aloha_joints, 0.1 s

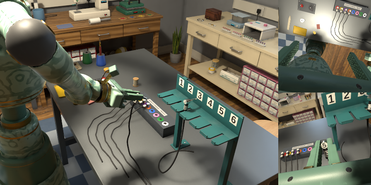R joints 12 101 -66 135 -33 -59 -33, 380 -436 269, 93 -1 -37, -1 -100 -1, 13. L joints 134 4 -98 76 -88 115 -147, 409 -56 574, 1 0 -100, 0 -100 0, 110. Torso joints 455. Camera -13 -1125 760, 43 74 -52, 87 -49 2
[2.334, 0.072, -1.719, 1.332, -1.534, 2.007, -2.572, 1.00, 0.212, 1.757, -1.147, 2.348, -0.572, -1.032, -0.573, 0.12, 0.455]

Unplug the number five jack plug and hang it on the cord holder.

[2.334, 0.071, -1.720, 1.329, -1.534, 2.009, -2.574, 1.00, 0.228, 1.801, -1.276, 2.207, -0.876, -1.177, -0.191, 0.00, 0.455]
